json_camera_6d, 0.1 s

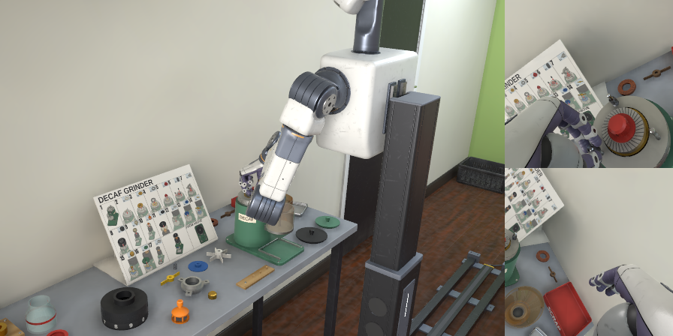R 185 -166 2045, -3 93 35, -99 -8 14, 96, tips 15 -12 123, 21 106 124, 4 106 125, -13 107 122, -28 104 102. L -1 83 1863, -3 94 35, 91 17 -38, 2, tips 15 -37 124, 24 -54 125, 6 -55 125, -10 -43 56, -22 -42 51. Base. Camera 961, 3 -93 -36
{"right": {"position": [0.185, -0.166, 2.045], "rotation": [-0.160, 0.345, -0.925, -0.987, -0.082, 0.140], "gripper": 0.096, "thumb": [0.015, -0.012, 0.123], "index": [0.021, 0.106, 0.124], "middle": [0.004, 0.106, 0.125], "ring": [-0.013, 0.107, 0.122], "little": [-0.028, 0.104, 0.102]}, "left": {"position": [-0.001, 0.083, 1.863], "rotation": [0.415, -0.309, 0.856, 0.909, 0.172, -0.379], "gripper": 0.002, "thumb": [0.015, -0.037, 0.124], "index": [0.024, -0.054, 0.125], "middle": [0.006, -0.055, 0.125], "ring": [-0.010, -0.043, 0.056], "little": [-0.022, -0.042, 0.051]}, "base": [0.000, 0.000, 0.000]}

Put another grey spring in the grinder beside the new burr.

{"right": {"position": [0.185, -0.166, 2.045], "rotation": [-0.160, 0.345, -0.925, -0.987, -0.082, 0.140], "gripper": 0.096, "thumb": [0.015, -0.012, 0.123], "index": [0.021, 0.106, 0.124], "middle": [0.004, 0.106, 0.125], "ring": [-0.013, 0.107, 0.122], "little": [-0.028, 0.104, 0.102]}, "left": {"position": [-0.001, 0.089, 1.865], "rotation": [0.413, -0.308, 0.857, 0.910, 0.172, -0.376], "gripper": 0.000, "thumb": [0.016, -0.047, 0.121], "index": [0.023, -0.050, 0.123], "middle": [0.006, -0.049, 0.122], "ring": [-0.011, -0.043, 0.056], "little": [-0.021, -0.041, 0.051]}, "base": [0.000, 0.000, 0.000]}
